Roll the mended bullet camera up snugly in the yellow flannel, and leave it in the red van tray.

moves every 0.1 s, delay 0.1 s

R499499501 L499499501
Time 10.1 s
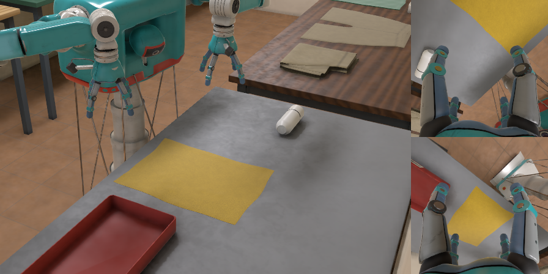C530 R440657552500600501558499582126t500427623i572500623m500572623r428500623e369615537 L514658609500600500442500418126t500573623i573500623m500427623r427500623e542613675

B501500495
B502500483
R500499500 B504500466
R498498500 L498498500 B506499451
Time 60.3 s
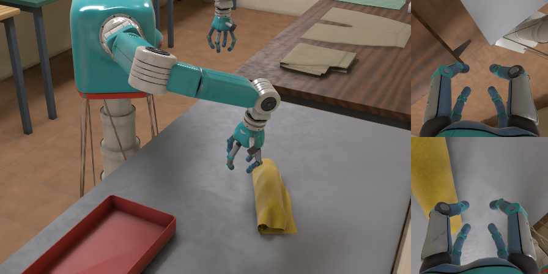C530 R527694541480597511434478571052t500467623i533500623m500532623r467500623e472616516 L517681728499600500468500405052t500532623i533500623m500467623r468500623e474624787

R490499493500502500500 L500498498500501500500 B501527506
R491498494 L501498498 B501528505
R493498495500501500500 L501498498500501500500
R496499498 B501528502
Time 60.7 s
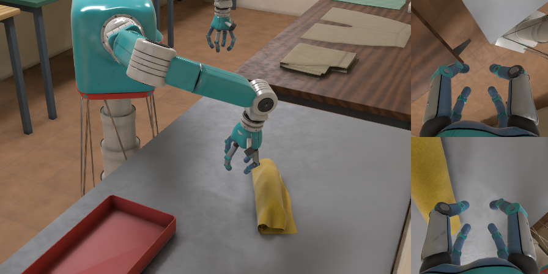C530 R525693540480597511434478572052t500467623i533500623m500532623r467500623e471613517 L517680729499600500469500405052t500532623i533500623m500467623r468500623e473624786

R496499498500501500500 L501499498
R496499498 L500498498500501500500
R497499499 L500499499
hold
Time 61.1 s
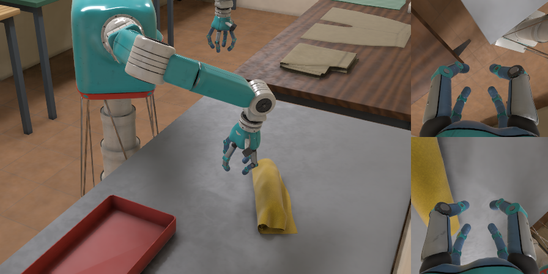C530 R524694539480597511435478573052t500467623i533500623m500532623r467500623e471611517 L517680728499600500468499405052t500532623i533500623m500467623r468500623e474624786

R499499499
hold
hold
R510499493500492500500 B500500500
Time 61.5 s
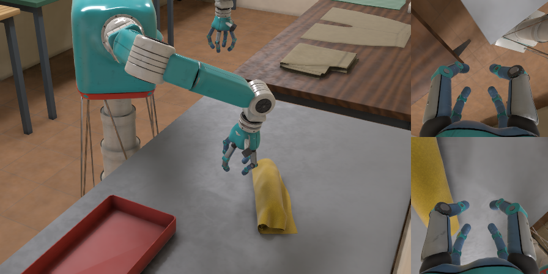C530 R524694539480597511435478573052t500467623i533500623m500532623r467500623e470611517 L517680728499600500468499405052t500532623i533500623m500467623r468500623e474624786

R522498485500483500500
R528498481500478500500
R528498480500478500500
R524498483500481500500
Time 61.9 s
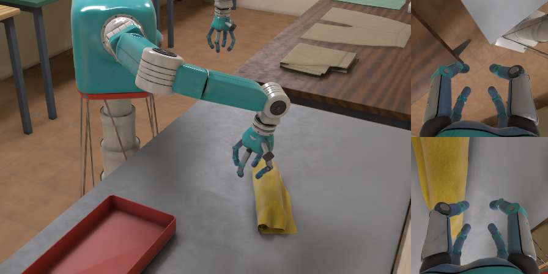C530 R535693531477597505417478551052t500467623i533500623m500532623r467500623e478621517 L517681728499600500468499405052t500532623i533500623m500467623r468500623e473624786

R519498486500484499500
R510499492499490499500
R503499497
R499499500500500500500
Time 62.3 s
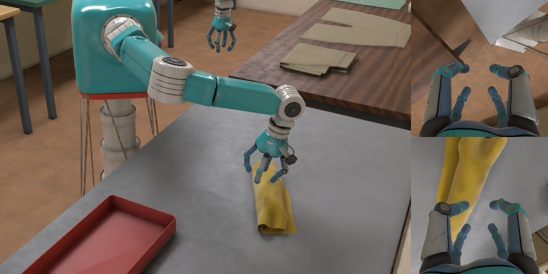C530 R540693527477597501410479537052t500467623i533500623m500532623r467500623e482625519 L517681728499600500468499405052t500532623i533500623m500467623r468500623e474624786

L500499499
hold
R500499500
R500504500
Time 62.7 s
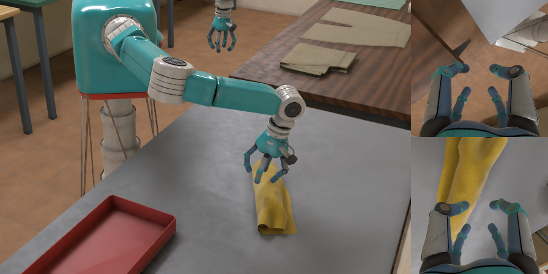C530 R540693527477597502410478537052t500467623i533500623m500532623r467500623e482625519 L517681728499600500468499405052t500532623i533500623m500467623r468500623e474625786

R499510499 L499498500
R499513499
R500512500
hold
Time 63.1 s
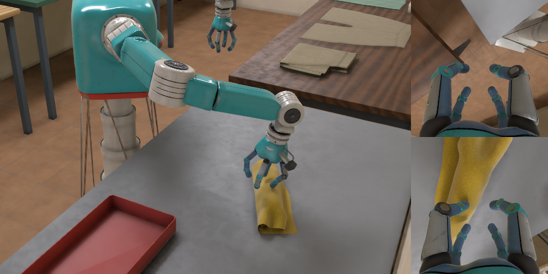C530 R540699527477597502410478538051t500468623i533500623m500532623r467500623e482627519 L517680728499600500468499405052t500532623i533500623m500467623r468500623e474624786

R499502500
Rt500498501
Rt500497501
hold
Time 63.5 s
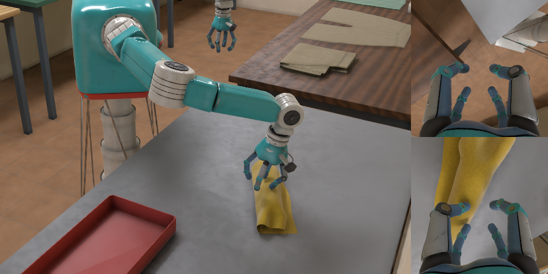C530 R540699527478598501410479538049t500470622i533500623m500532623r467500623e482627519 L517680728499600500468499405052t500532623i533500623m500467623r468500623e474624786

Rt500495502
R501501501 L499499500
R510502500t500494502
R519503500
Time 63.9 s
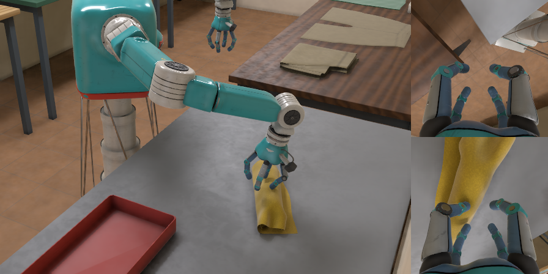C530 R542699527478598501410479538050t500469623i533500623m500532623r467500623e484628520 L517680728499600500468499405052t500532623i533500623m500467623r468500623e474624786

R522505499
R523506499t500495501
R523504499t500498500
R523504499t500502500
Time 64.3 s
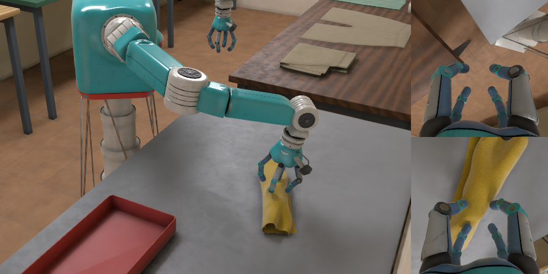C530 R552700527478597502410479538056t500463624i533500623m500532623r469500622e493635526 L517680728499600500468499405052t500532623i533500623m500467623r468500623e474624786

R523505499t500503499r498500502
R523505499t500503499r497500502
R522504500t500502499i501500500r499500501
R520504499
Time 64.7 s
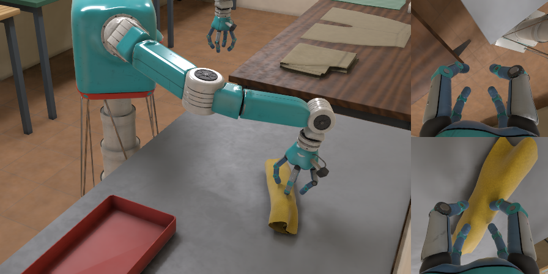C530 R562701526477597501410479538052t500467623i532500622m500532623r466500623e503638535 L517681728499600500468499405052t500532623i533500623m500467623r468500623e474624786

R514499499
R508493500i502500501r501500500
R504484500i501500501
R499477500
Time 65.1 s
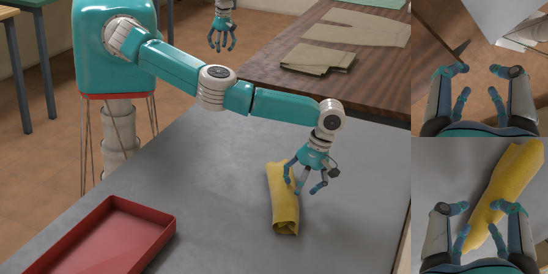C530 R567699526477597501410479538053t500467623i533500623m500533623r467500623e508638540 L517681728499600500468499405052t500532623i533500623m500467623r468500623e474624786

R486480500
R476488500i499500500
R480495500
hold
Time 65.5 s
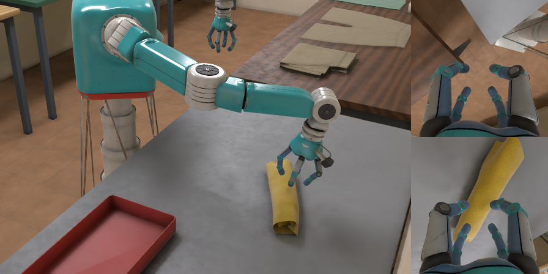C530 R560694526478597501410479538053t500467623i533500624m500533623r467500623e500634531 L517680728499600500468500405052t500532623i533500623m500467623r468500623e474624786

hold
R500499500
Rt500496500i504500500m500504500r496500500
R498498499500503499500t500488500i512500500m500512500r487500500
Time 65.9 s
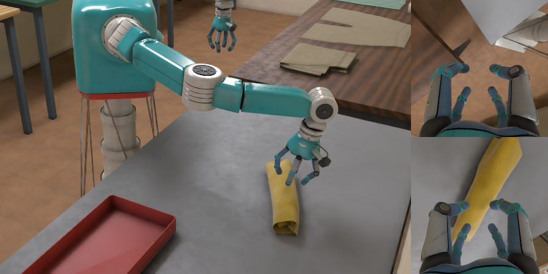C530 R560694526478597501410479538054t500466623i533500624m500533623r467500623e500634531 L517680728499600500468499405052t500532623i533500623m500467623r468500623e474624786

R498498500499505497500t500480500i520500500m500520500r479500500
R497499500499506497500t500475500i526500500m500526500r474500500
R497499500499506497500t500478500i526500499m500526499r475500499
R497499500499506497500m500518499r483500499
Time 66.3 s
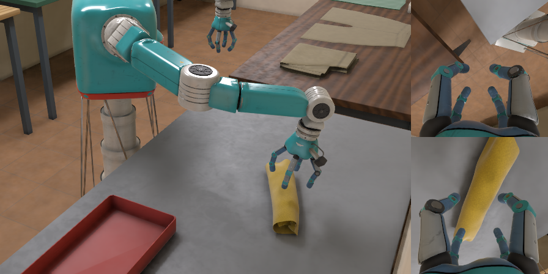C530 R559694526482598502413483545104t500441624i558500624m500558624r441500624e497633528 L517681728499600500468499405052t500532623i533500623m500467623r468500623e474624786

R497499500500506497500t500491500
R497498499500507497500t500495500
R497499499499506497500i501500500
R498499500499506497500
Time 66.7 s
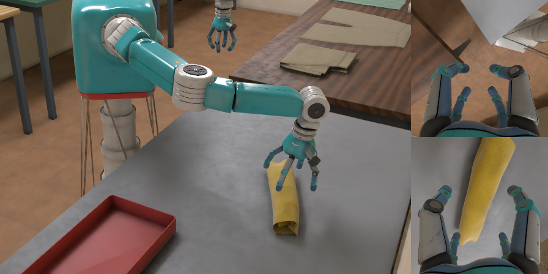C530 R558694526486599502417487554123t500432623i568500623m500567623r433500623e493632526 L517681728499600500468499405052t500532623i533500623m500467623r468500623e474624786

R498499500499506497500t500501500
R498499500499506497500
R497499500500506497500
R497498500500506497500
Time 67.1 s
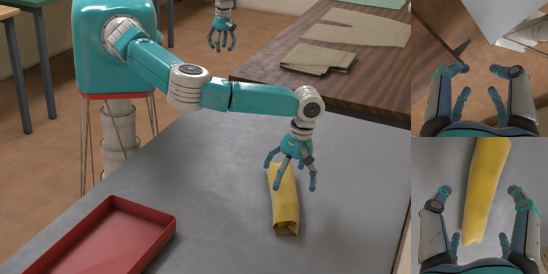C530 R558694526490600502421491561122t500433624i568500623m500567623r433500623e491631524 L517681728499600500468499405052t500532623i533500623m500467623r468500623e474624786

R497498500499506497500
R497499500499506497500
R497499500499506497500
R497499500499506497500
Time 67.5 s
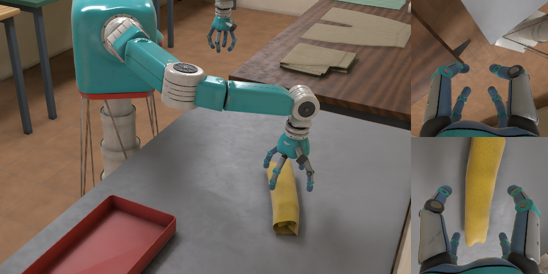C530 R557694526495600501427495568122t500433624i568500623m500567623r433500623e488629522 L517681728499600500468499405052t500532623i533500623m500467623r468500623e474624786

R497499499499507497500
R498499500500507497500
R498499500500506497500
R498499500
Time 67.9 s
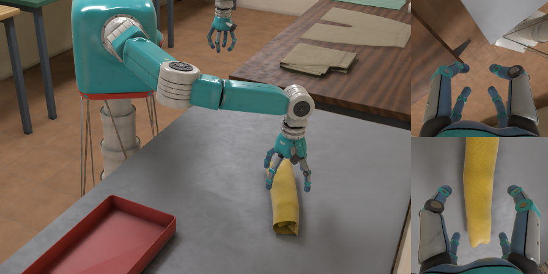C530 R556694526499600501434499575122t500433624i568500623m500567623r433500623e485628521 L517681728499600500468499405052t500532623i533500623m500467623r468500623e474624786

hold
hold
hold
R500510500t500504500i495500500m500495500r505500500
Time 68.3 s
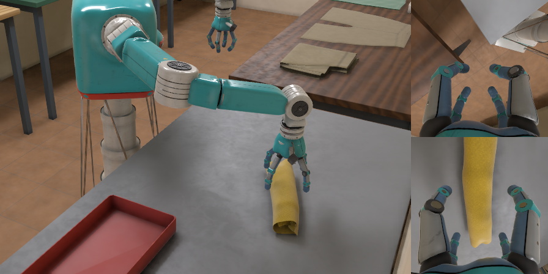C530 R556694526500600501435499576122t500433624i568500623m500567623r433500623e485628520 L517681728499600500468499405052t500532623i533500623m500467623r468500623e474624786

R501521500500499500500
R501527499t500504500i495500500m500495500
R500526499t500503500i495500500m500495500r504500500
R499522500i495500500m500495500r504500500
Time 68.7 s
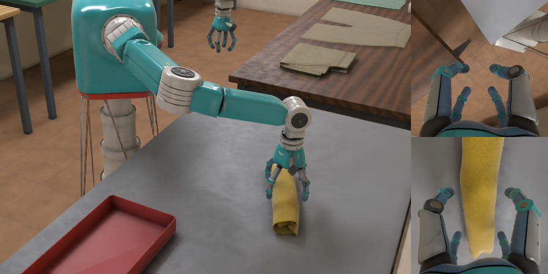C530 R556705526499600501434499575111t500438624i562500623m500562623r438500623e486633522 L517681728499600500468499405052t500532623i533500623m500467623r468500623e474624786

R499517500t500502500i495500500m500495500r504500500
R499509500t500502500i495500500m500495500r504500500
Rt500503500i495500500m500495500r505500500
Rt500503500i495500500m500495500
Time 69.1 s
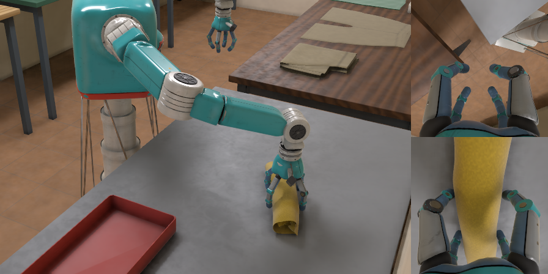C530 R556710526500600501434499575102t500440624i556500623m500556623r443500623e487636522 L517681728499600500468499405052t500532623i533500623m500467623r468500623e474624786

Rt500504499i495500500m500495500r505500500
Rt500504499i495500500m500495500r505500500
Rt500504500i495500500m500495500r505500500
Rt500504500i495500500m500495500r505500500
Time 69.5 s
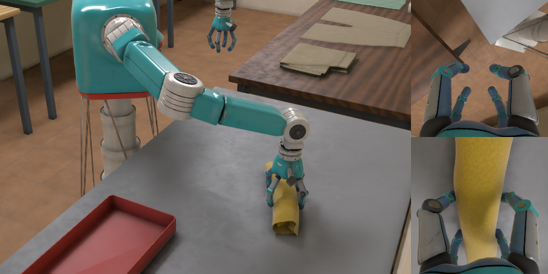C530 R556710526500600501434499575092t500445623i550500623m500550623r447500623e487636522 L517681728499600500468499405052t500532623i533500623m500467623r468500623e474624786

Rt500504500i495500500m500495500r505500500
Rt500504500i495500500m500495500r505500500
Rt500504500i495500500m500495500r505500500
Rt500505500i495500500
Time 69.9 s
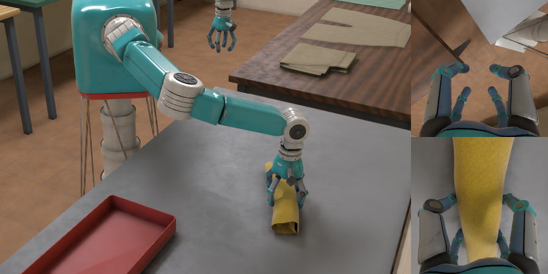C530 R556710526500600501434499575086t500448623i547500623m500548623r449500623e487636522 L517681728499600500468499405052t500532623i533500623m500467623r468500623e474624786

Rt500505500i495500500m500495500r505500500
Rt500506500
hold
Rt500501500r501500500
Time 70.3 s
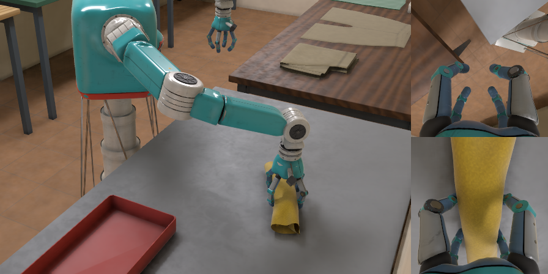C530 R556710526500600501434499575085t500449623i547500623m500547623r449500623e487636522 L517681728499600500468499405052t500532623i533500623m500467623r468500623e474624786

Ri499500500m500499500
Rt500506500i493500500m500493500r507500500
Rt500511500i487500499m500487499r514500500
Rt500514500i482500498m500482498r519500499
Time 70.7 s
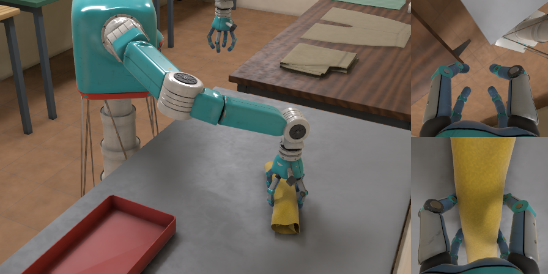C530 R556710526500600501434499575084t500449623i546500623m500547623r450500623e487636522 L517681728499600500468499405052t500532623i533500623m500467623r468500623e474624786

Rt500514499i482500497
Rr518500498
hold
Rm500482497r518500498
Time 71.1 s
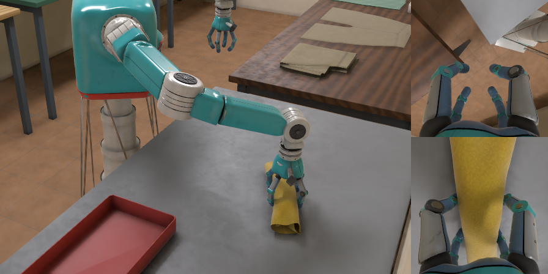C530 R556710526500600501434499575083t500450623i546500623m500546623r451500623e487636522 L517681728499600500468499405052t500532623i533500623m500467623r468500623e474624786

hold
hold
hold
Ri482500497
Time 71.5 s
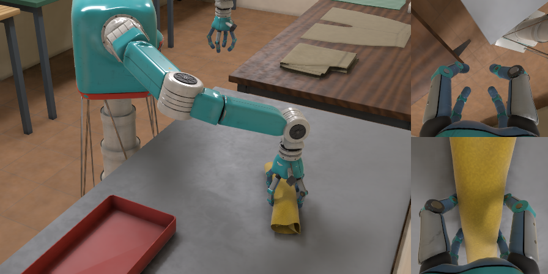C530 R556710526500600501434499575082t500450623i546500623m500546623r451500623e487636522 L517681728499600500468499405052t500532623i533500623m500467623r468500623e474624786

hold
hold
hold
Rt500513499
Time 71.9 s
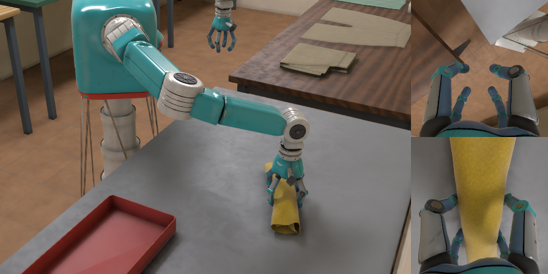C530 R556710526500600501434499575082t500451623i546500623m500546623r450500623e487636522 L517681728499600500468499405052t500532623i533500623m500467623r468500623e474624786

hold
hold
hold
hold
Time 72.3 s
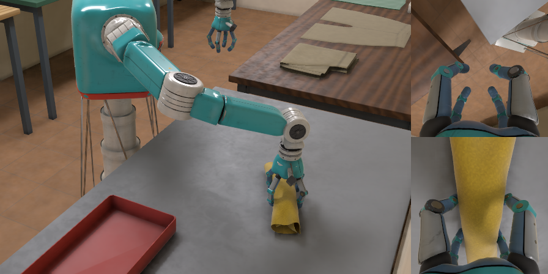C530 R556710526500600501434499575082t500451623i547500623m500546623r450500623e487636522 L517681728499600500468499405052t500532623i533500623m500467623r468500623e474624786

hold
hold
hold
hold
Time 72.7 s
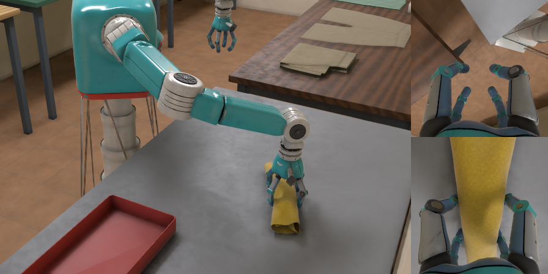C530 R556710526500600501434499575081t500451623i547500623m500545623r450500623e487636522 L517681728499600500468499405052t500532623i533500623m500467623r468500623e474624786

hold
hold
hold
R499496499
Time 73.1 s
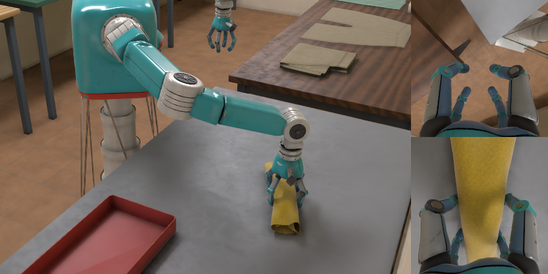C530 R556710526500600501434499575081t500451623i547500623m500545623r450500623e487636522 L517681728499600500468499405052t500532623i533500623m500467623r468500623e474624786

R499481499
R499461499
R496446498
R490443494
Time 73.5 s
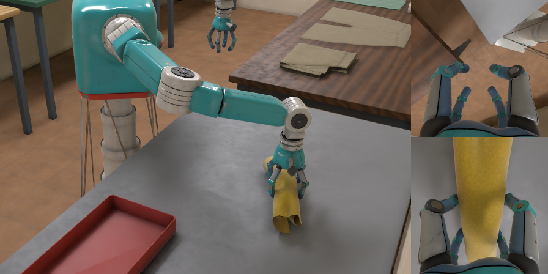C530 R556696526500600500434499575081t500451623i547500623m500545623r450500623e485628520 L517681728499600500468499405052t500532623i533500623m500467623r468500623e474624786

R474458484500502500500
R458478474500505500500
R449491468500506500500
R449496467500506500500
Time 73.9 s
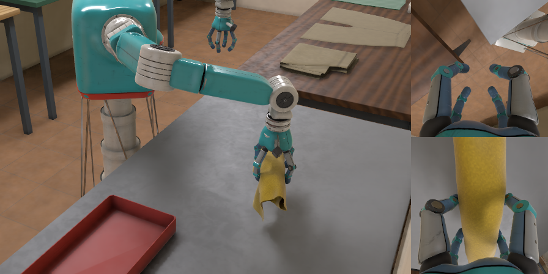C530 R540685516500600500438500579081t500451623i547500623m500545623r450500623e470611517 L517680728499600500468500405052t500532623i533500623m500467623r468500623e474624786

R449498467501506500500
R449498467501506500500
R449498466500506500500
R449498467500505500500
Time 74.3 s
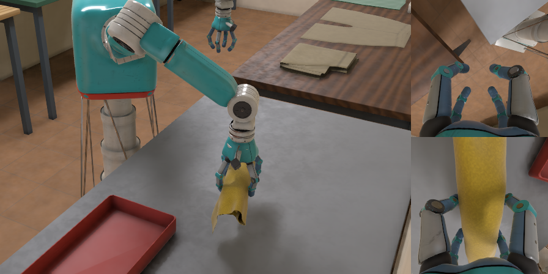C530 R518685502500600500446500584081t500451623i547500623m500545623r450500623e461591522 L517681728499600500468499405052t500532623i533500623m500467623r468500623e474624786

R449498467500505500500
R449498467500506500500e484488505
R448499467500506501500e484493502
R448499467500506501500
